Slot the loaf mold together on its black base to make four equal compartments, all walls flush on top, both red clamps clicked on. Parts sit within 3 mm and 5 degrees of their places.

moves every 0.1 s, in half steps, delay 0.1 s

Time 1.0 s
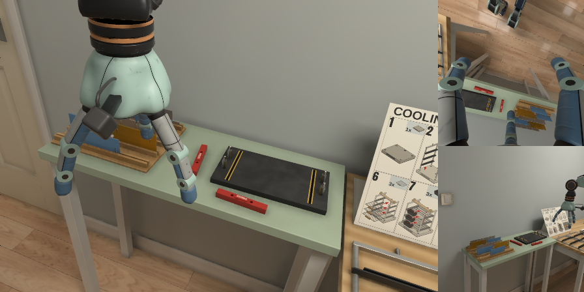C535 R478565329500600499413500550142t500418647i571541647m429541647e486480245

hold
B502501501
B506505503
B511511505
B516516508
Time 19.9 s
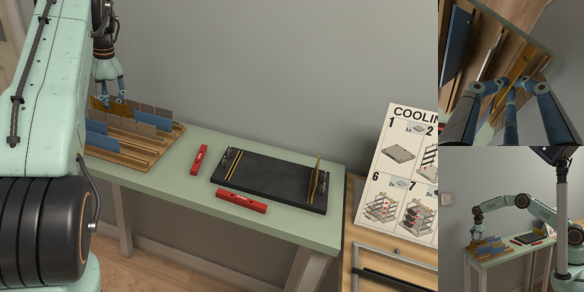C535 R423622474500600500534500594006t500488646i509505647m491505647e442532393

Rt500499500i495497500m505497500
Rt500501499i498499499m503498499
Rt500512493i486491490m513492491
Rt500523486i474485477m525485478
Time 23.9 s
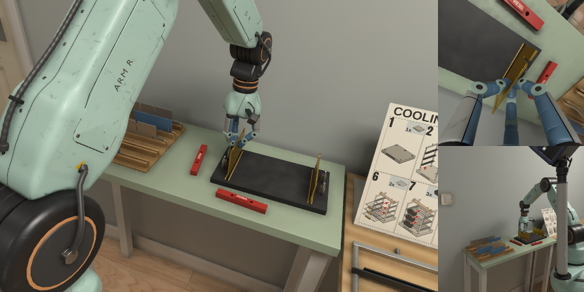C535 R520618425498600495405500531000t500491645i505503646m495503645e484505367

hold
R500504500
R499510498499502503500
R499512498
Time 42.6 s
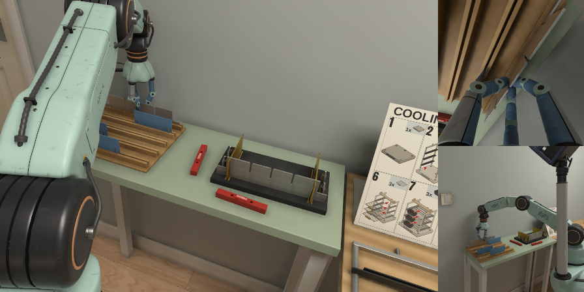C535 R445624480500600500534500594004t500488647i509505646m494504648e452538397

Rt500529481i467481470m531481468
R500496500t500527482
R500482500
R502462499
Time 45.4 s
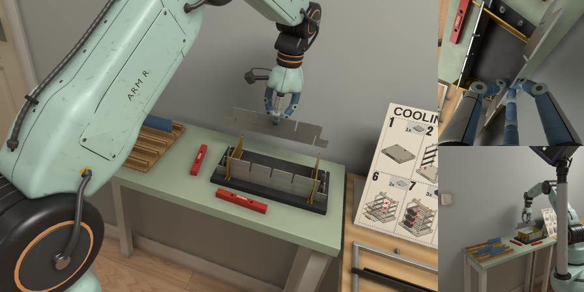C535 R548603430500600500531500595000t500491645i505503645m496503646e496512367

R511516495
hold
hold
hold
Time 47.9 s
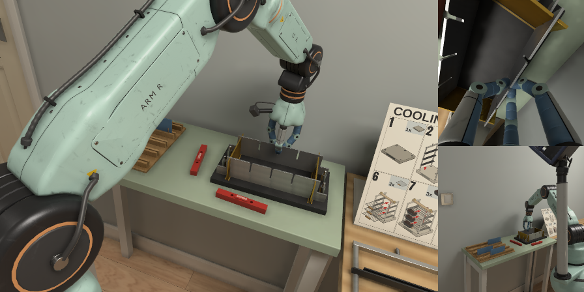C535 R550623429499600500533501594000t500491645i505503645m496503646e500519371

R500502500
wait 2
Rt500514492i483490488m517490487
R500500500t500501500i499500500m501500500
Rt500498500i502501500m498501500
R500500500t500496500i503502500m497501500
Rt500492500i507503500m491504500
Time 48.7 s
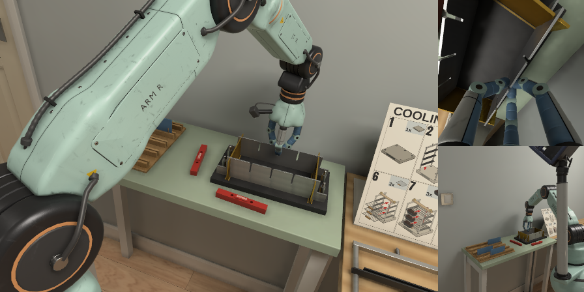C535 R550623429499600500533500594003t500488646i508505646m494505646e500519371

Rt500490500i507504501m491504500
Rt500495500i507503501m492504500
R500498500t500499500
R502484504i502501500
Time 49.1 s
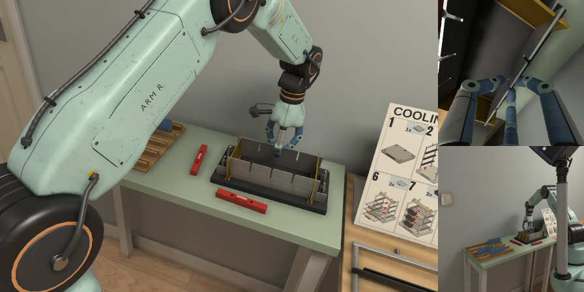C535 R550623429499600500533500594021t500480646i515508646m485509646e500519371

R501466506
R481452507
R456448511
R431456519
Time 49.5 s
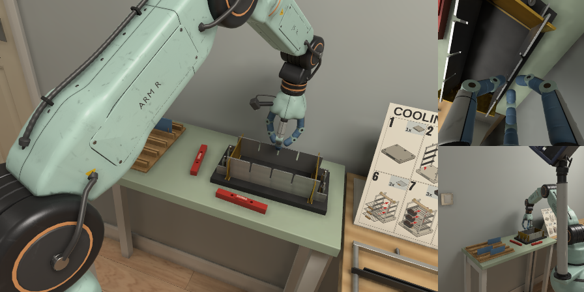C535 R547615431499600500533500594022t500481646i516509646m484510646e496514369

R413472528500500500500
R405486535
R403492534
R405496533
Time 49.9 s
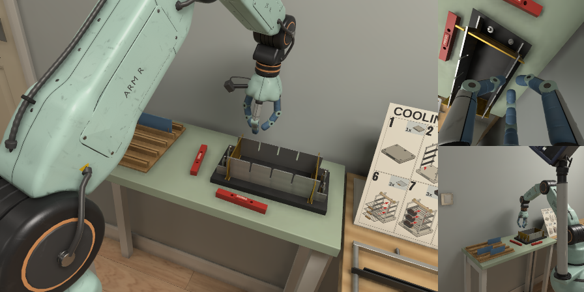C535 R528609437500600500533500594022t500481646i516509646m484510646e486509370

R404500536
R402500537
R405500533
R405500533500502500500
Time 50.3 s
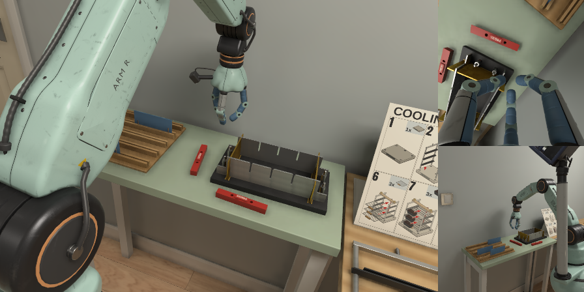C535 R506609445500600500533500594022t500481646i516509646m484510646e477507372

R403500534
R403502534
R404502536
R404502536
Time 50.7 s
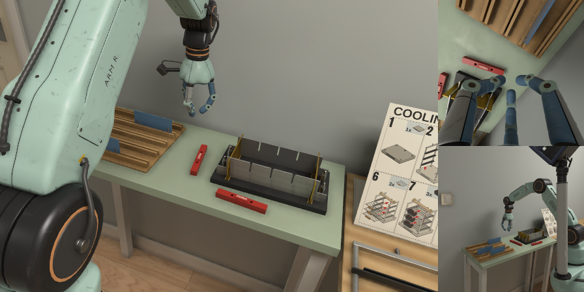C535 R485609452500600500534500594022t500481646i516509646m484510646e469509376

R403504534
R411512532
R421518529
R443522520
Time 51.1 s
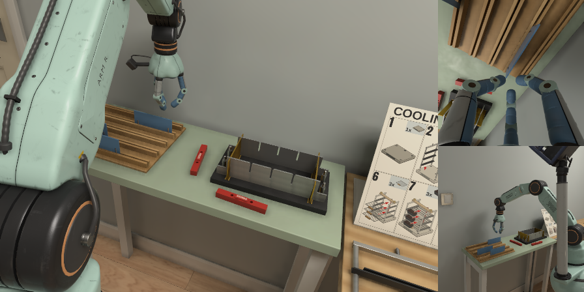C535 R465611459500600500534500594022t500481646i516509646m484510646e461513381

R471524510
R490518503
hold
hold
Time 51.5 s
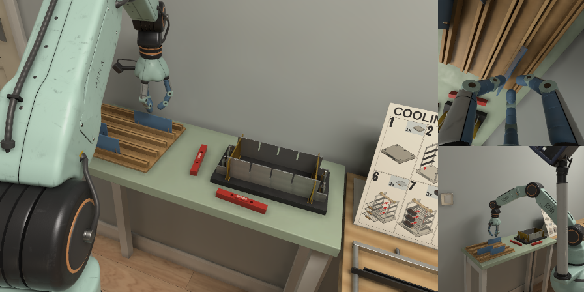C535 R459615461500600500534500594022t500481646i516509646m484510646e459515383

R500500500
hold
R500510500
R500520500
R498528501
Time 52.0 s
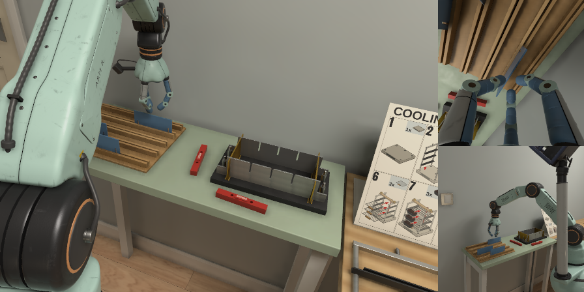C535 R459616461500600500534500594022t500481646i516509646m484510646e459516384

R500532500
R500530500
R500524500t500504500i497498500m503498500
R499516498
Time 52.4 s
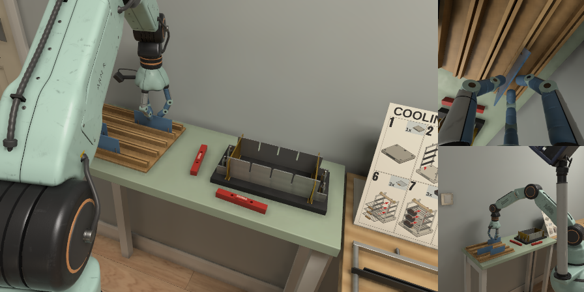C535 R459623461500600500534500594022t500481646i516509646m484510646e459518386

R499508498t500504500i496498500m503498500
R499504498t500504500i496498500m504498500
Rt500504500i496498500m504498500
Rt500504500i496498500m504498500
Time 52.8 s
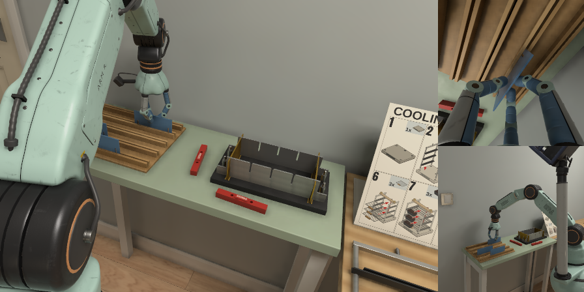C535 R458624461500600500534500594012t500486646i512507646m488507646e459519386

Rt500504500i496498500m504497500
Rt500504500i496498500m504497500
Rt500499500i501500500m504497500
Ri501500500m505497500
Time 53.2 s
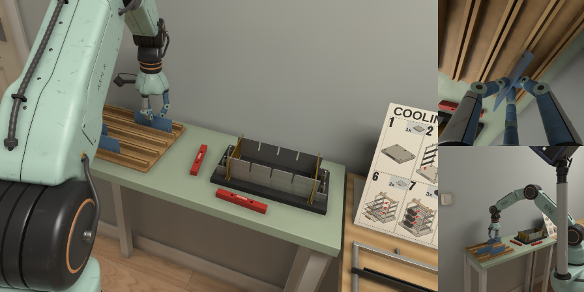C535 R458624461500600500534500594005t500489647i508506647m491505647e459518386

Rt500505498i494496497m505496497
Rt500517491i480488487m518489486
Rt500527483i470482474m528483473
R500498500t500529480i468481469m531481468
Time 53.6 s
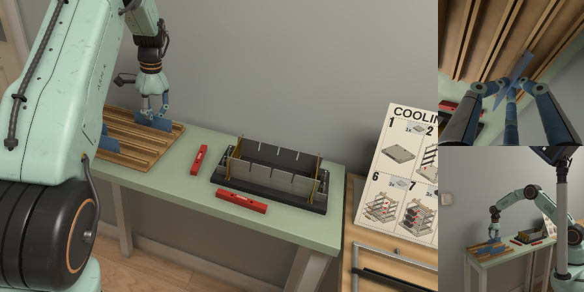C535 R458625461500600500534500594000t500490646i506504646m495504646e459519386

R500482500m531482470
R502464499t500527481i469481470
R507442496500496500500
R514424493500490500500
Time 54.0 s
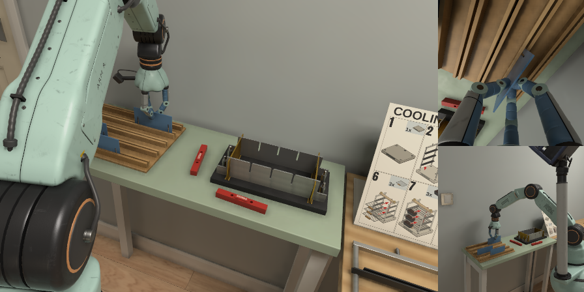C535 R459619461500600500533500594000t500491646i505504645m495504646e459515383

R532426484500480500500
R548436475500470500500
R561452469500464500500
R569468467499464498500
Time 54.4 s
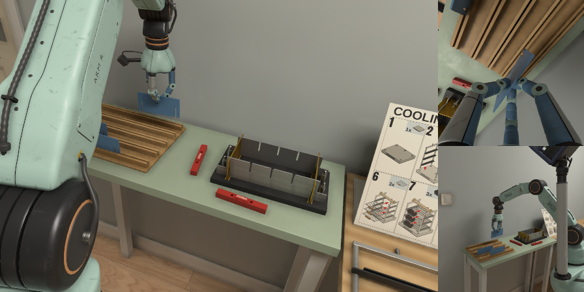C535 R467604457500600501516499599000t500491646i505504645m495504645e463507375

R570480466497464499500
R570486466497466499500
R571494464499466498500
R571498464500464500500
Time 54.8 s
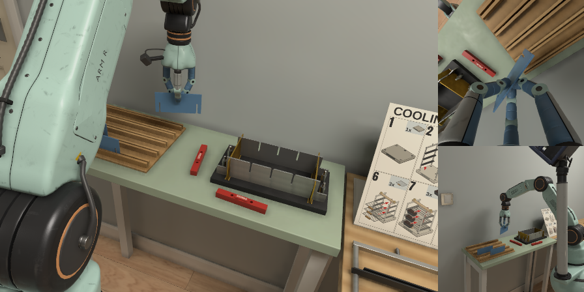C535 R482600449500600500489500599000t500491646i505504645m495504645e468503370

R574500464500464500500
R572498465499466498500
R573498463499464498500
R573500463499464498500
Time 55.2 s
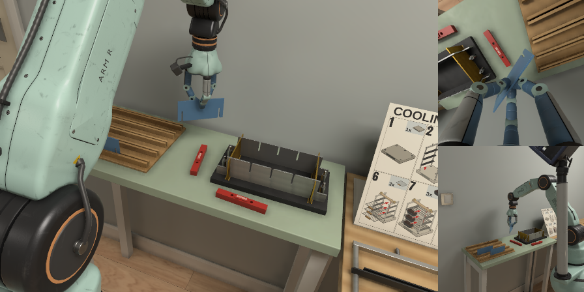C535 R498600441500600500463500593000t500491646i505504645m495504645e474501366

R574500464499464498500
R574500464499464498500
R571500464499466498500
R571500464500466500500
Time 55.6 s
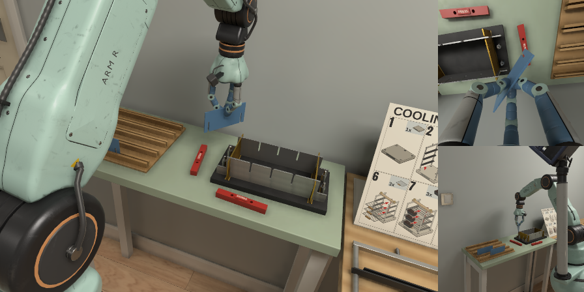C535 R515600433500600500439500579000t500491646i505504645m495504645e480500363

R572500465500464500500
R572500465499464498500
R571500464499466498500
R573500463499466498500
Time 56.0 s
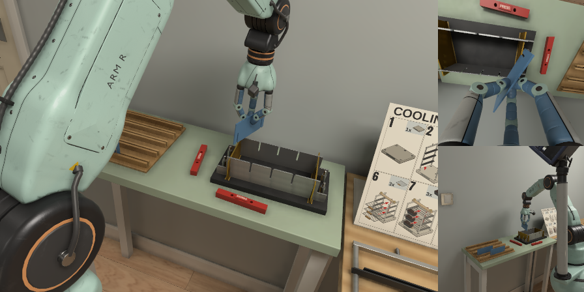C535 R530600426500600500420499560000t500491646i505504645m495504645e486501361

R575502462499464498500
R576504464499466498500
R578510463499472498500
R573516463500482500500
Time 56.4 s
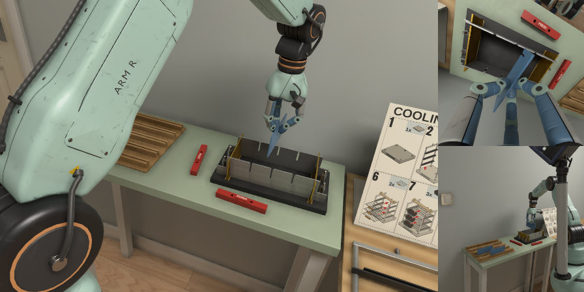C535 R547601417500600500407500538000t500491646i505504645m495504645e493504359

R555522472500490500500
R529526485
R509518495
R504506498
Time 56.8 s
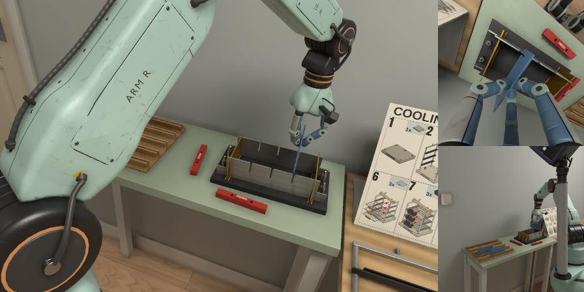C535 R557606412499600500405499531000t500491646i505504645m495504645e498507359

hold
hold
R498504501497500499500
R496508502
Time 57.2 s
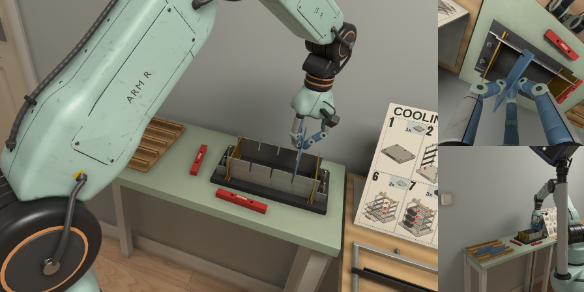C535 R557606412500600500405500531000t500491646i505504645m495504645e499508360

R498510501498502501500
R500512500
R500518500
R500524500
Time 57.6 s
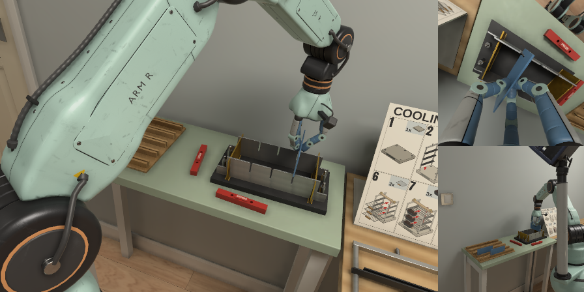C535 R557609412500600499405500532000t500491646i505504645m495504645e499509361

R500530500
R500530500
R500526500
R500520500
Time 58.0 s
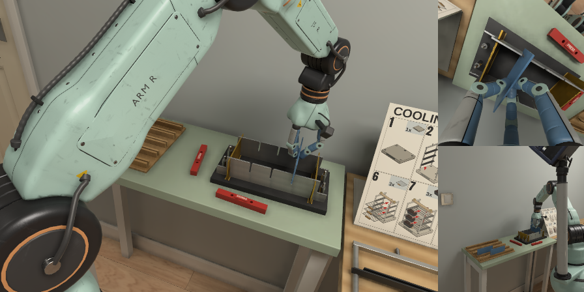C535 R557615412499600498405500532000t500491646i505504645m495504645e501511362

R500512500
hold
hold
hold
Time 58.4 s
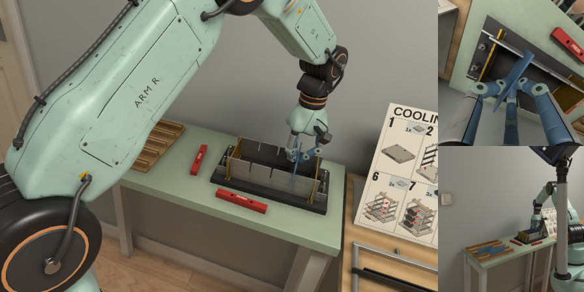C535 R557617412500600499405500532000t500491646i505504645m495504645e501512362

R500506500
R500514500
R501520502
R500522500
R500520500
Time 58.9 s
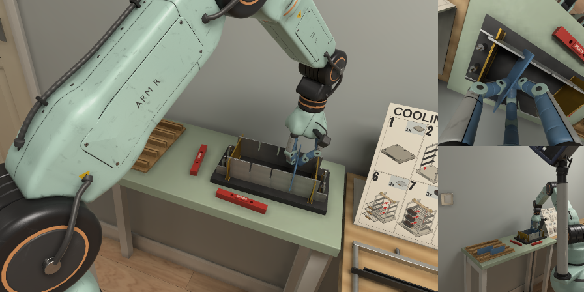C535 R557620412500600499405500532000t500491646i505504645m495504645e502513363

R500514500
hold
hold
R500500500
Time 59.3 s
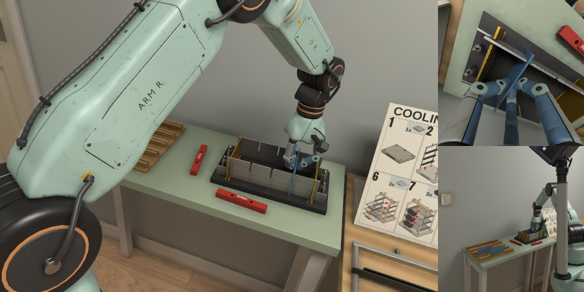C535 R557623412500600499405500532000t500491646i505504645m495504646e503514364

hold
Rt500521487i475485479m524485479
Rt500507496i491494494m509494494
R500498500t500499500i501500500m499500500
Rt500497500i503501500m498501500
Rt500496500i504502500m496502500
Rt500491500i508504500m491504500
Ri508504501m490505500
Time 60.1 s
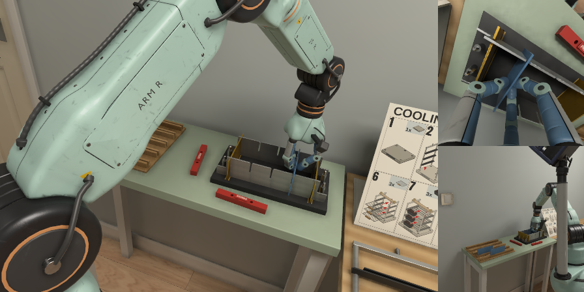C535 R557623412500600499405500532007t500487646i509506646m492506646e503514364

Rt500496500m493503500
R500498500
R496482502
R492462502i501500500
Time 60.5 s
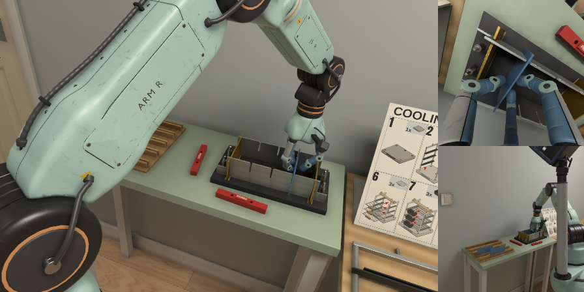C535 R557622412499600499405500532022t500481646i516510646m484510646e502513363

R479446502500504500500
R462440504500510500500
R436454510500520500500
R412476513501530502500
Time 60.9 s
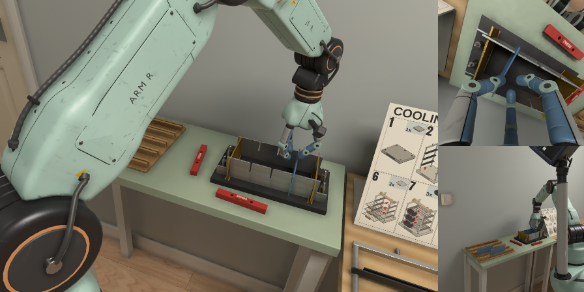C535 R551611413500600499407500537022t500481646i516510646m484510646e495505360

R404490515501534502500
R406496514500536500500
R407500512498536501500
R408502513501536502500
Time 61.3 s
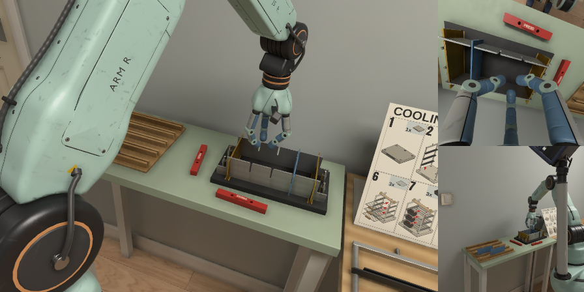C535 R530609416500600499420501560022t500481646i516510646m484510646e484499358

R409500515501536502500
R408500513501536502500
R408500513501536502500
R408500513501536502500
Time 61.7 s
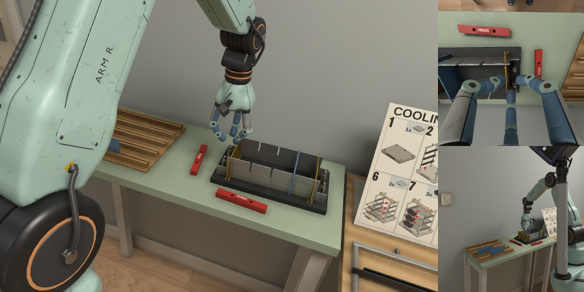C535 R510609419500600500439500580022t500481646i516510646m484510646e475495357

R409500515501536502500
R409500515501536502500
R410500512499536503500
R408500513499536503500
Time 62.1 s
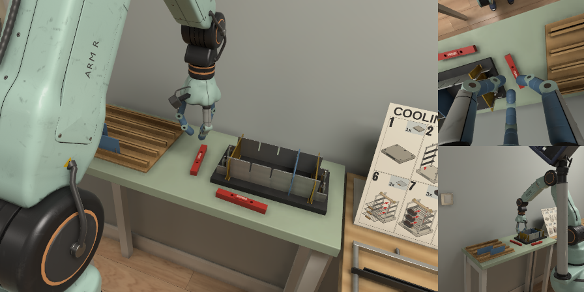C535 R490609422500600500464500593022t500481646i516510646m484510646e468493356

R406500514501536502500
R408500513500534500500
R408500513501536502500
R409500515501536502500
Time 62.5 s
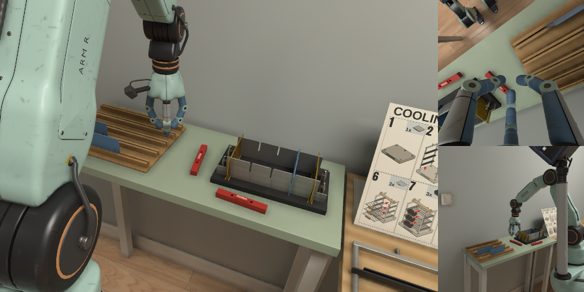C535 R469609425500600500490500599022t500481646i516510646m484510646e462493357

R408500513501536502500
R406500514501536502500
R408500513499536503500
R404502513499534503500
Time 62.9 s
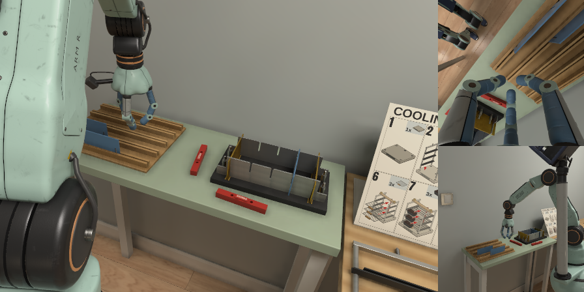C535 R449609428500600500517500599022t500481646i516510646m484510646e456494360

R404510515501526502500
R415518514500516500500
R444526509
R473528505501502502500
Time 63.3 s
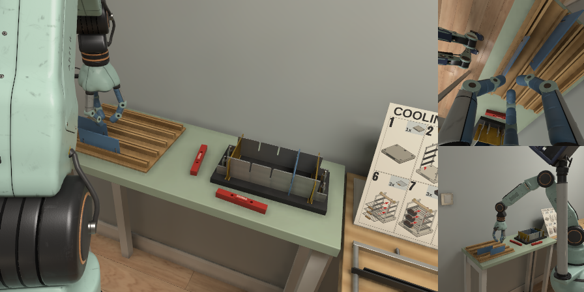C535 R429611431501600499534500594022t500481646i516510646m484510646e449498365

R491520500
hold
hold
hold
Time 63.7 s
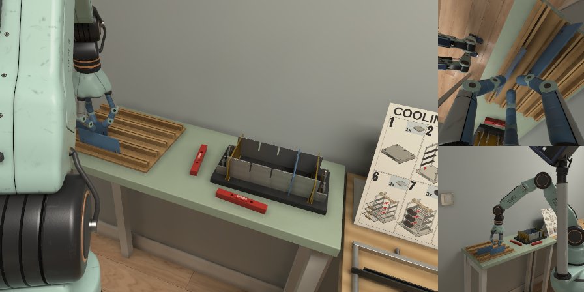C535 R427615431500600500534500594022t500481646i516510646m484510646e448498366

R502512499
R504522498
R502528499
R500530500
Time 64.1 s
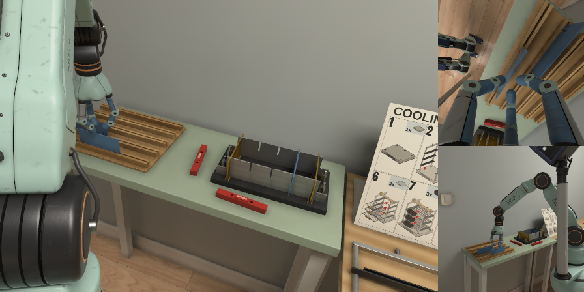C535 R428618431500600500534500594022t500481646i516510646m484510646e448500368

R500530500
R501524497t500504500i496497500m503498500
R501516497
Rt500504500i496497500
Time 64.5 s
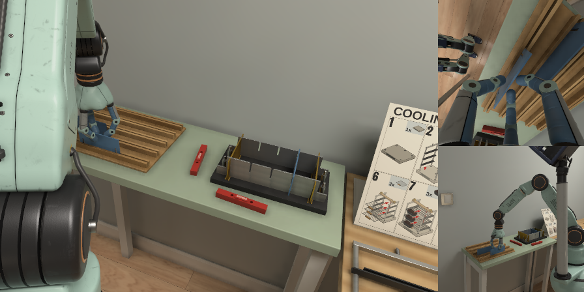C535 R428624431500600500534500594019t500483646i515508647m485509646e447502370

R499502498t500504500i495498500m503498500
Rt500504501i495498500m503498501
Rt500504501i495498500m503498501
Rt500505500i495497500m504498500
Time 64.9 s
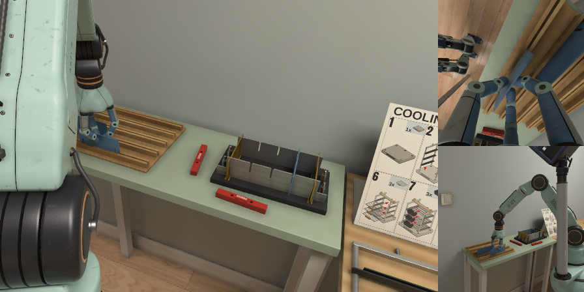C535 R428624430500600500534500594009t500488647i509506647m488507647e447502370

Ri497498500m505497500
Rt500500499i500499499m505497499
Rt500500499m505496499
Rt500507497i492494496m507495496
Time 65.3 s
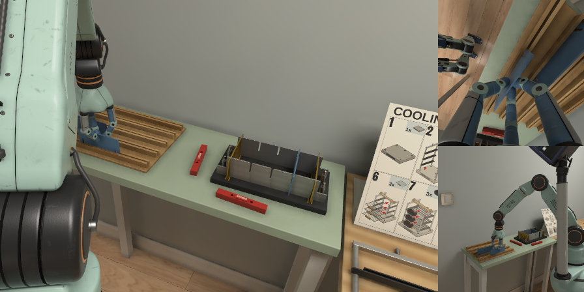C535 R428624430500600500534500594004t500488647i507505647m492505647e447502370

Rt500519490i479487485m519488485
Rt500528483i468481473m529482473
R500498500t500530479i467480467m532481468
R500482500i468480468m531481469
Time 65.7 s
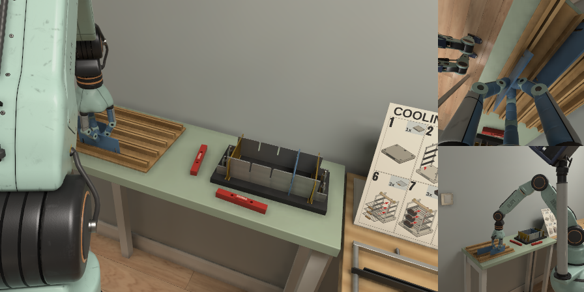C535 R428624430500600500534500594000t500491647i505504646m495504646e447502370

R503462501500498500500
R509440500500494500500t500528480m531481470
R519424497500490500500
R539426493500480500500
